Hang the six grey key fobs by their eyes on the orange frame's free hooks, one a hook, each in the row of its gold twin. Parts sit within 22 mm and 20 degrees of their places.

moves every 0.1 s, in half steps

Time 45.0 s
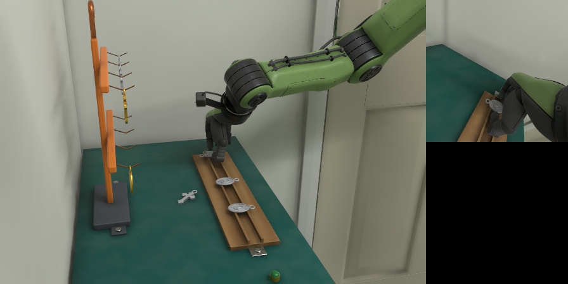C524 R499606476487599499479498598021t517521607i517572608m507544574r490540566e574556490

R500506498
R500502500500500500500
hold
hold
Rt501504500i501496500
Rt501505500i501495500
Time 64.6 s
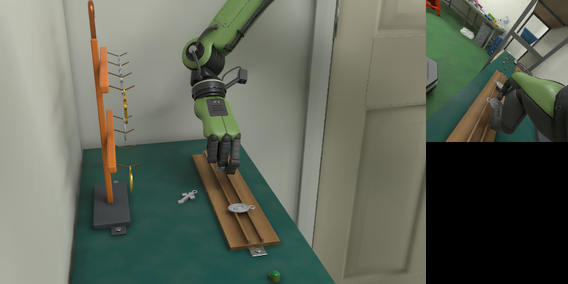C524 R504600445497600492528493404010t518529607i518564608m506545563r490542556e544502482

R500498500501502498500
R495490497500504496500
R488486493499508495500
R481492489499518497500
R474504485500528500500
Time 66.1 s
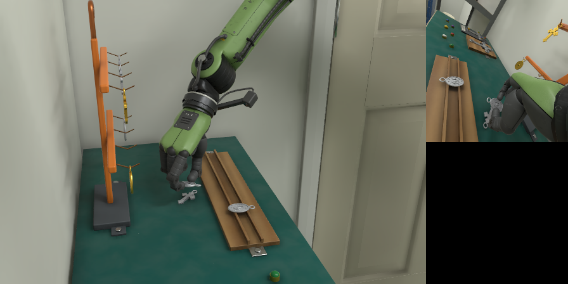C524 R485603435491599492450488414010t518529607i518564608m506545563r490542556e546508485

R477502488492536502500
R479502488492536502500
R481502489492538502500
R481500489492538502500
R483498490489536503500
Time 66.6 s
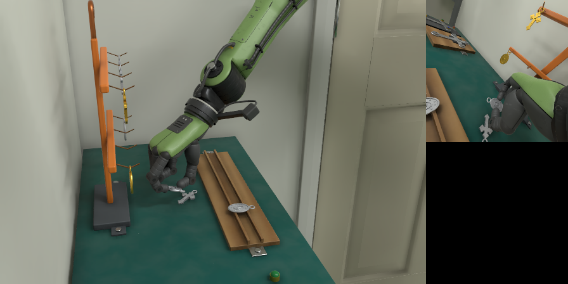C524 R479603432486598488424481438010t518529607i518564608m506545563r490542556e548512486

R483498490489536503500
R485498491489536503500
R486496492489536503500
R488496493487536502500
R490494494486536503500
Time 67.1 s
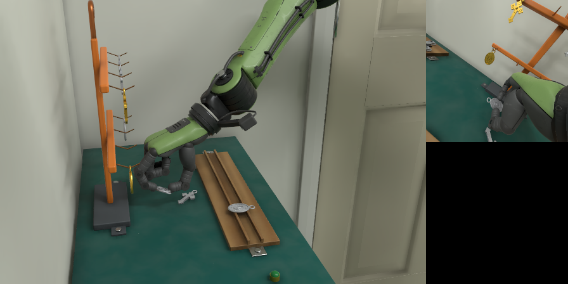C524 R475602429479596483408474469010t518529607i518564608m506545563r490542556e550517487

R491494492486536503500
R492494493489532503500
R496494495493520503500
hold
hold
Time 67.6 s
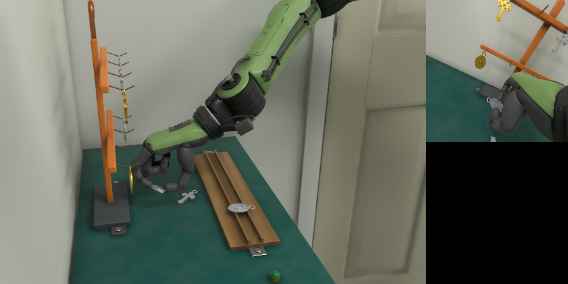C524 R474601428473595481405471489010t518529607i518564608m506545563r490542556e551522486

hold
hold
R498496499493514500500
R498492496487530502500
R497488493486536503500
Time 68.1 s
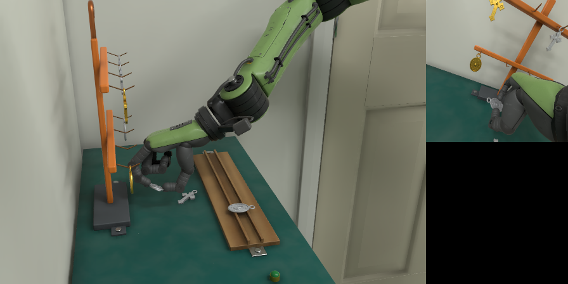C524 R473600428471593479404471501010t518529607i518564608m506545563r490542556e552523486

R499488495486536503500
R499486495486534503500
R500486496486534503500
R502484497486536503500
R505484496485536502500
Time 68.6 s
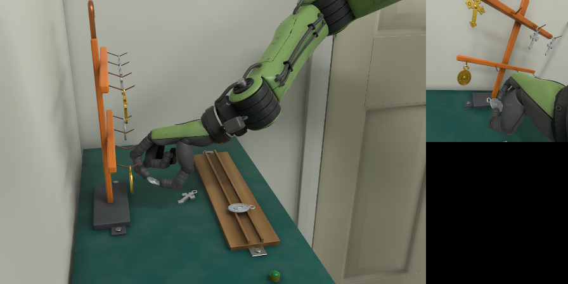C524 R473596427460589479413471539010t518529607i518564608m506545563r490542556e553530483

R504482498484534504500
R505482499484534504500
R505480499484534504500
R508480498484534504500
R507480500483532506500
